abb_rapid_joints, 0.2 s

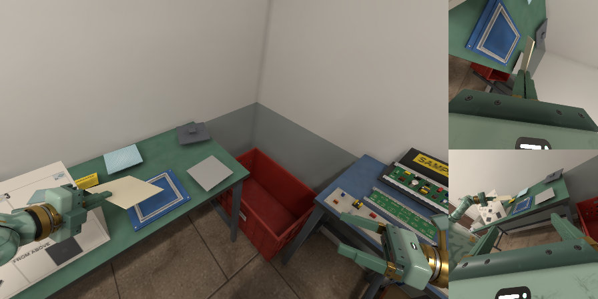R joints -32 40 22 123 -78 66 -77, 321 -264 231, 48 85 -19, 78 -52 -35, 110. L joints -32 51 21 134 63 -45 -76, 395 336 221, 79 -31 -53, 50 -19 85, 1. Torso joints 403. Base. Camera 129 4 647, 74 3 -67, 4 -100 0
T_ROB_R: MoveAbsJ [-32.2,40.0,22.5,122.7,-77.8,65.6,-76.8], vmax, fine, tool0;
T_ROB_R: g_MoveTo 110.0;
T_ROB_L: MoveAbsJ [-32.3,51.1,20.9,134.5,63.3,-45.2,-75.7], vmax, fine, tool0;
T_ROB_L: g_MoveTo 0.9;
Set_torso [403.4];
Set_base [0.0,0.0,0.0];

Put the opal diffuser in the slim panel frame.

T_ROB_R: MoveAbsJ [-32.2,40.0,22.5,122.8,-77.8,65.5,-76.7], vmax, fine, tool0;
T_ROB_L: MoveAbsJ [-32.4,51.1,21.0,134.5,63.4,-45.1,-75.9], vmax, fine, tool0;
T_ROB_L: g_MoveTo 0.0;
Set_base [14.1,-10.6,0.4];
